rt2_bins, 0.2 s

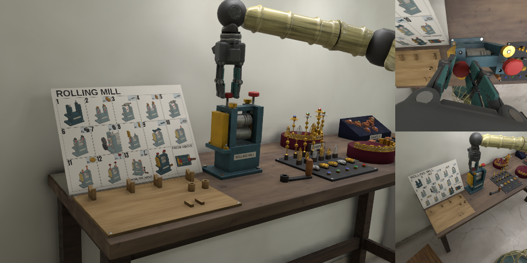R 764 -439 253, 0 1 -100, -80 -60 0, 33. Base. Camera 369 740 400, 37 -90 -22, -92 -39 4

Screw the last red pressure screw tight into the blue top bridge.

0 128 128 128 127 126 49 253 128 128 128
